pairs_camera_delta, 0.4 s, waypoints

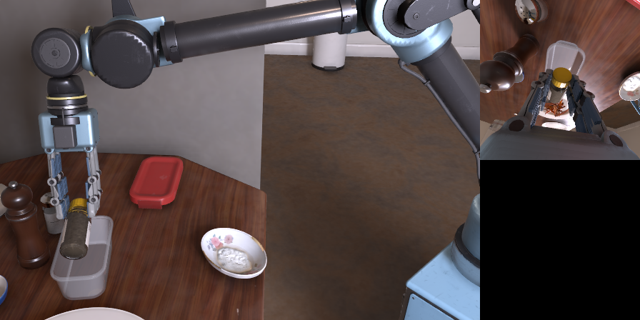R -279 73 848, 2 97 24, 99 -4 10, 37. Camera 645, 0 -85 -53

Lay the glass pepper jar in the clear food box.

position x=+5 y=+34 z=+18 rotation rx=+0.0 ry=+0.3 rz=-0.5 grip=-10
